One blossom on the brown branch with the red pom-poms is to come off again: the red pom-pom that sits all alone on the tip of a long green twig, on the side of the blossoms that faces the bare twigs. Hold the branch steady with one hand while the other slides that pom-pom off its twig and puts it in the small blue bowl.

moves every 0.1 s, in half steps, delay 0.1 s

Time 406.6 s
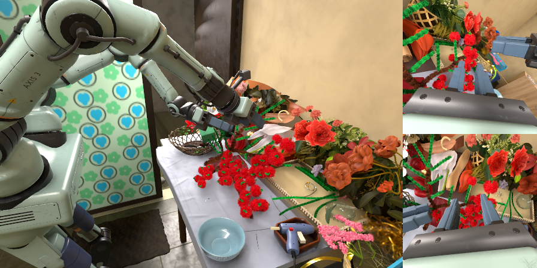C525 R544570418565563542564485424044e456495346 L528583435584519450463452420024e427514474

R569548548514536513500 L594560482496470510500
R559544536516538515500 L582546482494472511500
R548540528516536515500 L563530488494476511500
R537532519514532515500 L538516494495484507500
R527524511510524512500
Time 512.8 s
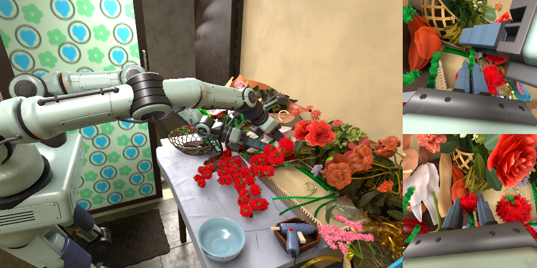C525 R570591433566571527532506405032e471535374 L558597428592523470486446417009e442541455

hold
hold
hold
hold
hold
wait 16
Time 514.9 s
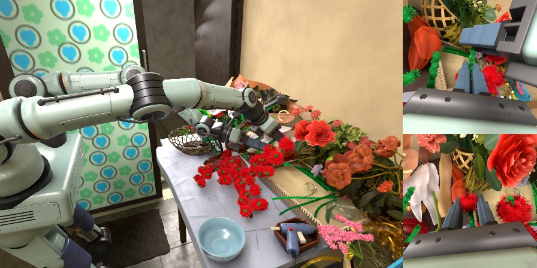C525 R570591433566571527532506405031e471535374 L558597428592523470486446417009e442541455

hold
hold
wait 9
R518484499
hold
hold
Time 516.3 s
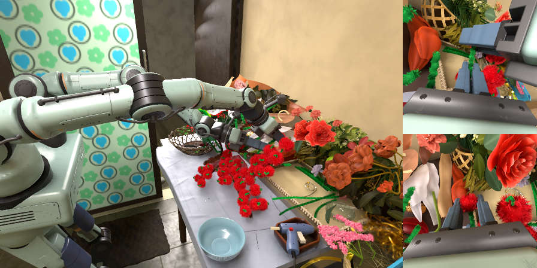C525 R570591433566571527532506405031e471535374 L558597428592523469486446417009e442541455

hold
hold
hold
hold
R518484499503502494500
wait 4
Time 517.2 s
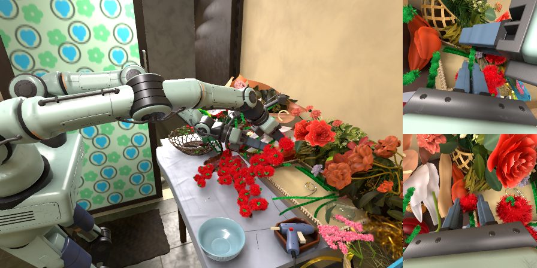C525 R570591433565571527532507405031e471536374 L558597428592523469486446417009e442541455

hold
hold
hold
hold
hold
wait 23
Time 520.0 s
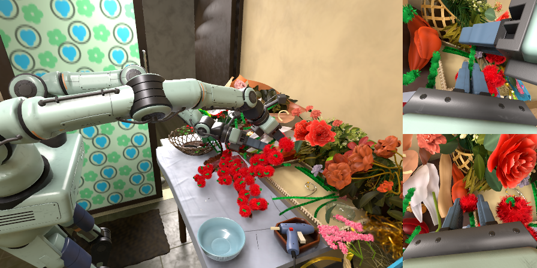C525 R570591433565571527532506405031e471536374 L558597428592523469486446417009e442541455

hold
hold
hold
hold
hold
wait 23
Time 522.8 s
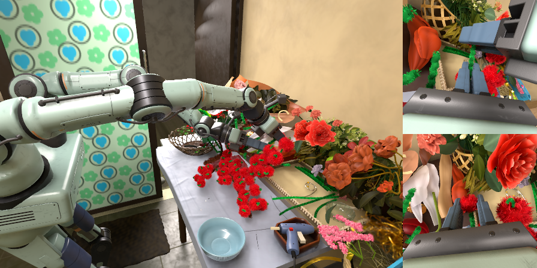C525 R570591433566570527532506405031e471536374 L557597428592523469486446417009e442541455

hold
hold
hold
hold
hold
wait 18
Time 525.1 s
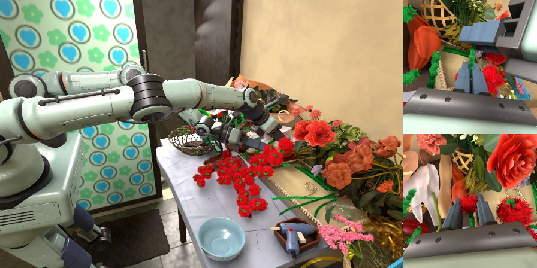C525 R570590433566570527532507405031e471536375 L557597428592523469486446417009e442541455

hold
hold
hold
hold
hold
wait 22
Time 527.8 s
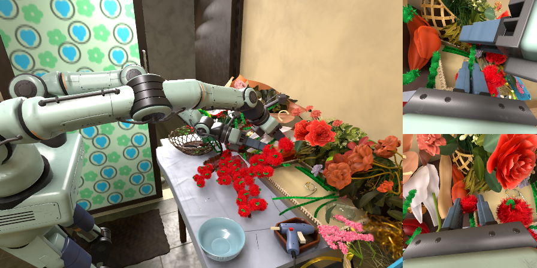C525 R570590433566570527532507405031e471536375 L557597428592523469486446417009e442541455

hold
hold
hold
hold
hold
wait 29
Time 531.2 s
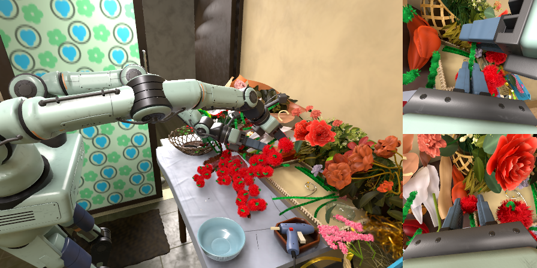C525 R571590433566570527531507405031e471536375 L557597427592523469485446417009e442541455

hold
hold
hold
hold
hold
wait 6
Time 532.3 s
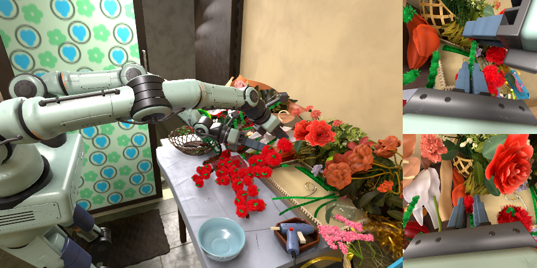C525 R572589432568569527531506405018e471536375 L556597427592523468485446417009e442540455

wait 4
R492482499 L504508501
R479464494 L514502502
R459440479 L513500504
R439434463 L508498503
R426436445498498500500 L502496500
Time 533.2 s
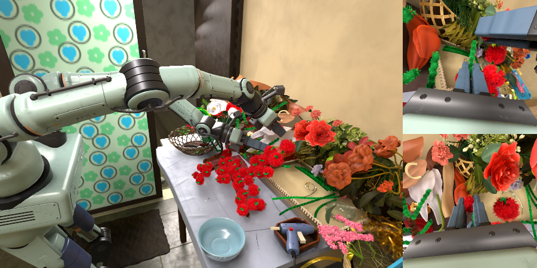C525 R567581430568568527531506405018e471528370 L558597427592524468485446417009e442542455

R418452431498494502500
R418470419498492502500
R419484413498492502500
R422498412498494502500
R424508408498494502500
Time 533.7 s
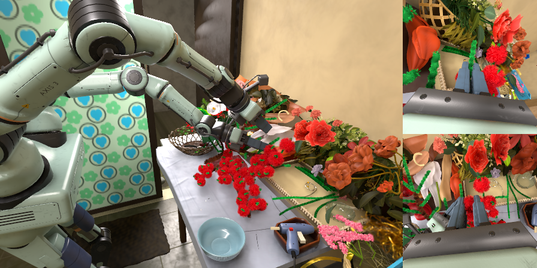C525 R549572413567568529536505407018e461502352 L558597427592524468485446417009e442542455

R427516406498494502500
R429524405498492502500
R431532407498492502500
R435538408498494500500
R437542408498494500500
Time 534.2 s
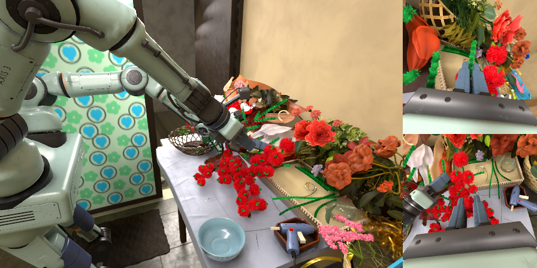C525 R532576392565569531540503409018e450490336 L558597427592524468485446417009e442542455

R440548409498494500500
R444552411498494502500
R448560412498494502500
R450566414498492500500
R453574417498492500500
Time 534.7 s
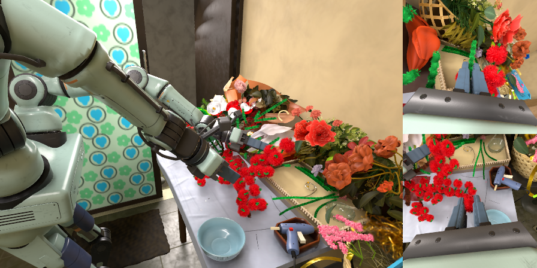C525 R519588371563570533545502410018e443494317 L558597427592524468485446417009e442542455

R460582424498492500500
R469588434498492500500
R478584450498494500500
R488572465498494500500
R494546485
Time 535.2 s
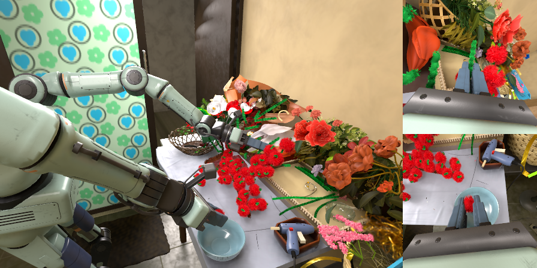C525 R511607355562570536550501413018e439510298 L558597427592524468485446417009e442542455

hold
hold
hold
R510526504
R519552507500502502500
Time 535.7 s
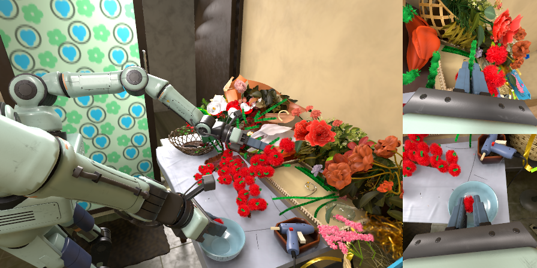C525 R511611354561570536551500414018e440516295 L558597427592524468485446417009e442542455

R523564510
R521556508
R513542506
R510528504498500500500
R504514503
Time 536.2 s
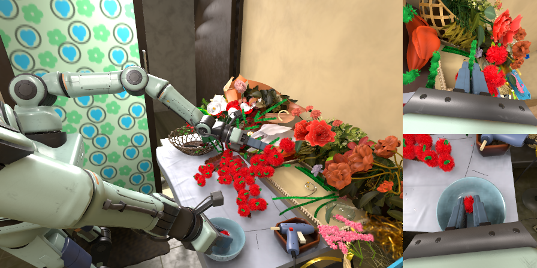C525 R515624356561571536550500414018e446527295 L558597427592524468485446417009e442542455

R502506500
hold
R500500500
hold
R500500500500500500520 L500500500500500500513
hold
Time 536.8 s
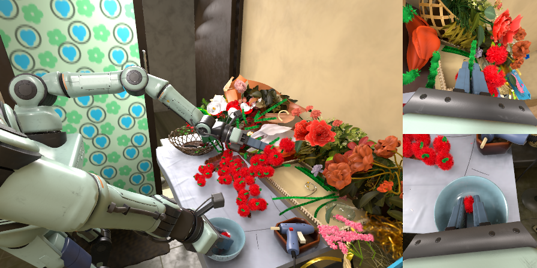C525 R515625356561571535550500414018e447529296 L558597427592524468485446417011e442542455

hold
hold
hold
hold
R500498500 L498500502
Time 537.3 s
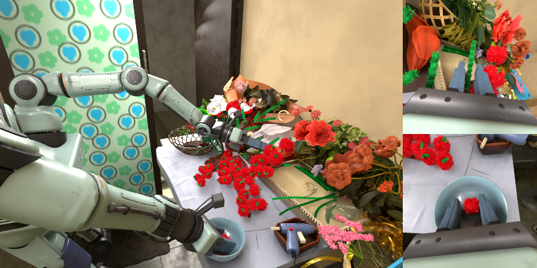C525 R515625356561571535550500414038e447529296 L558597427592524468485446417022e442542455

R496486497 L481494505
R491468494 L461486514
R484444489 L433470523e478414535
R476428486 L415458532
R472414485 L407444533
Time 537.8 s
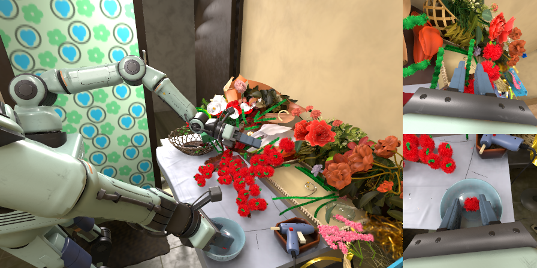C525 R513618355561571535550500414038e444523295 L550593430592524468485446417022e440534459

R470412483 L409436531
R476420486 L423434523
R482438489 L440440520
R489464494 L466462510
L485484504
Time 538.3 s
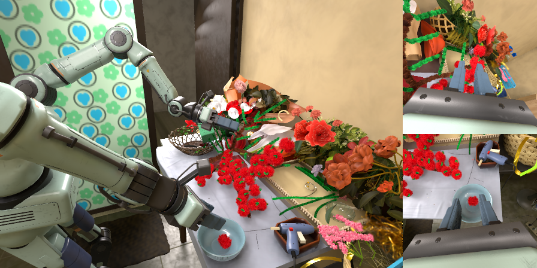C525 R508600351561571535550499414038e433505297 L531579437592524468485446417022e429511467

L498498500
R502500500
hold
hold
hold
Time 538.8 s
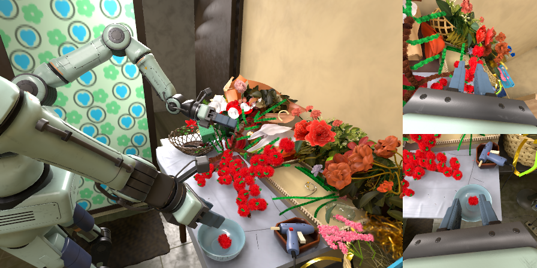C525 R507599351561571535550500414038e432503297 L531578437592524468485446417022e428509468

hold
hold
hold
hold
hold
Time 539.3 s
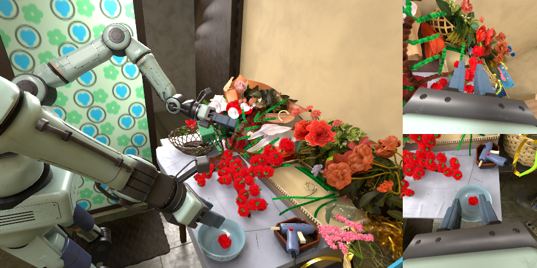C525 R507599351561571535550500414038e432503297 L531578437592524468485446417022e428509468

done
